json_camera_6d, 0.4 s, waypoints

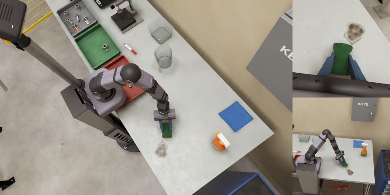R 133 216 1269, 16 79 59, -99 10 13, 42. Camera 1292, -16 -33 -93
{"arm": {"position": [0.133, 0.216, 1.269], "rotation": [-0.044, 0.607, -0.794, -0.987, 0.098, 0.130], "gripper": 0.042}}

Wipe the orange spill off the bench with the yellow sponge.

{"arm": {"position": [0.156, 0.179, 1.279], "rotation": [0.001, 0.601, -0.799, -0.981, 0.155, 0.115], "gripper": 0.040}}
